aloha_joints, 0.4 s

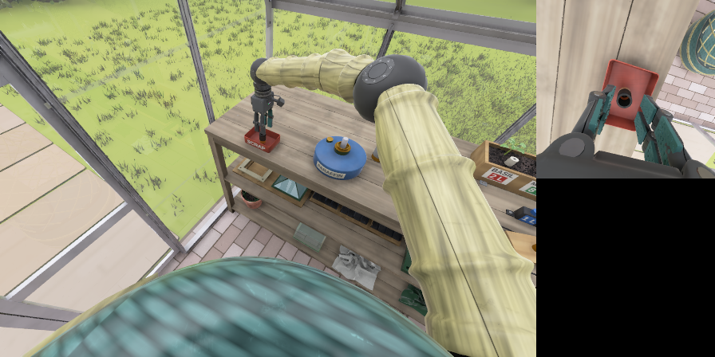R joints 104 -20 54 50 -52 -69 -23, 797 367 98, 0 0 -100, -99 13 0, 44. Torso joints 659. Camera 119 33 680, 56 26 -78, 42 -91 0
[1.809, -0.357, 0.937, 0.878, -0.902, -1.210, -0.403, 0.39, 0.659]

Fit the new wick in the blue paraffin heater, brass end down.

[1.922, -0.163, 0.949, 1.178, -0.931, -1.147, -0.355, 0.42, 0.658]
